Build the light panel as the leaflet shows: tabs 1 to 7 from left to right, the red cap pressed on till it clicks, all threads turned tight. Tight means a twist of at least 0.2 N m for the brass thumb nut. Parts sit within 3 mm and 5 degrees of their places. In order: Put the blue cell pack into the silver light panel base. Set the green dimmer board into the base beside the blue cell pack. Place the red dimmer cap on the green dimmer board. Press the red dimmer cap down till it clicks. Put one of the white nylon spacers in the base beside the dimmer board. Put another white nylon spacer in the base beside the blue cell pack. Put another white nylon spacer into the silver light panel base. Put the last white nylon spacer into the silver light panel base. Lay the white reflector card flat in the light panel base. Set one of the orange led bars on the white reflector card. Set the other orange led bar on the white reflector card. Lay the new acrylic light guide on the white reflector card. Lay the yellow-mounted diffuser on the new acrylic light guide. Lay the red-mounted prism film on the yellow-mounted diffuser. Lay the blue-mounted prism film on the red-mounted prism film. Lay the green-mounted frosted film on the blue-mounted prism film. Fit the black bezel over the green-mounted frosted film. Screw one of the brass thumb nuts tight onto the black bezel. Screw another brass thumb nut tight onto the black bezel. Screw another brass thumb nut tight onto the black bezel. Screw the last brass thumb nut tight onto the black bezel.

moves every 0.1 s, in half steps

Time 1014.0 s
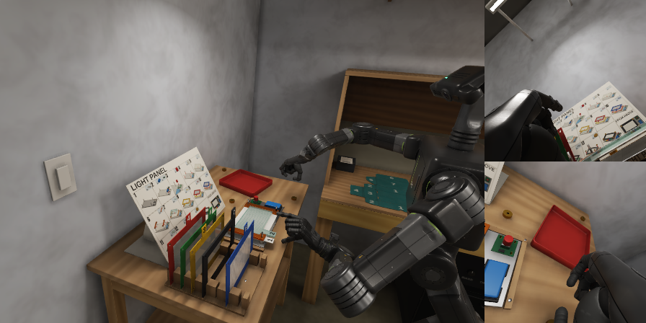C522 R563635534500600500426499568018t517524607i517570607m506543574r490541566l478539559e648582562 L545649458411528536526596490070t515511623i515395624m506457579r490461571l479462566e570628371

Li500499500m500500494r500500497l500499491
Lr500500498
Lr500500498
L502496499t500498501i500502501r500499497l500500499
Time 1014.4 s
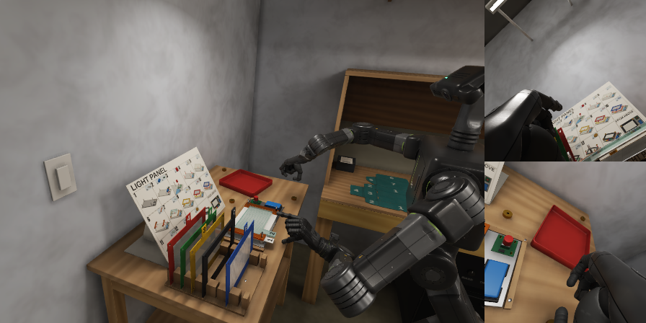C522 R563635534500600500426499568018t517524607i517570607m506543574r490541566l478539559e648582562 L545649458411528536526596490072t515513623i515394624m506456575r490460568l479461560e570628371

L502474499t500493502i500507502
L500444500t500488501i500511501
L494412498499498498500t500487501i500512501e478464483
L489394495497498495500i500512495e472452480
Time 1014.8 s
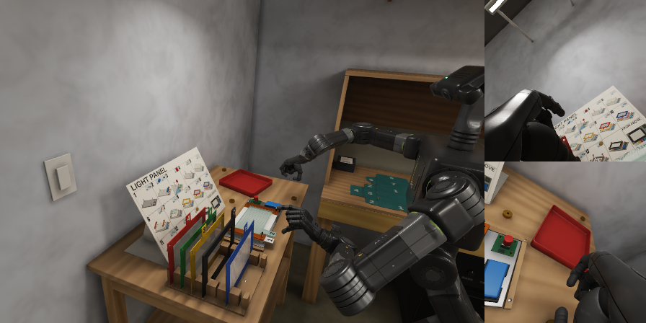C522 R563635534500600500426499568018t517524607i517570607m506543574r490541566l478539559e648582562 L544637458411529535527596489053t515501625i515408625m506456575r490460566l479461560e568624369

L466390488496500486500i500512488e470436467
L441400481490500476500i501512483e472422453
L416422475487500465500t500500497i501510487e477412442
L399444468483500458500t500495493i501510493e485408436
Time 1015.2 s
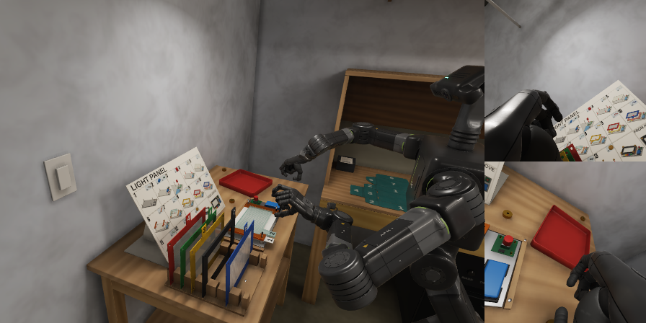C522 R563635534499600500426499568018t517524607i517570607m506543574r490541566l478539559e648582562 L532621455418547532543588483041t515496624i516424608m506456575r490460566l479461560e562610361

L390464461482500452500t500490486i501510499e493406436
L388474456481500449500t501489484i502512500
L389476451479500449500t501490488i501505500
L391478443479500449500t501491494i500505500
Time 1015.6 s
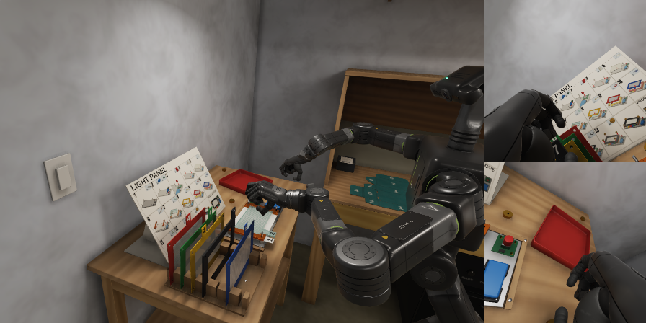C522 R563635534500600501426499568018t517524607i517570607m506543574r490541566l478539559e648582562 L513617448435572525567570473023t516484608i518435608m506457574r490460566l479461560e562593349

L396478432480498447500t501490498i500502500
L401478425481498447500t501489499
L408478419481498447500t501491500
L416480412481500449500t500501499i500503499m500500499r500500499e495452503
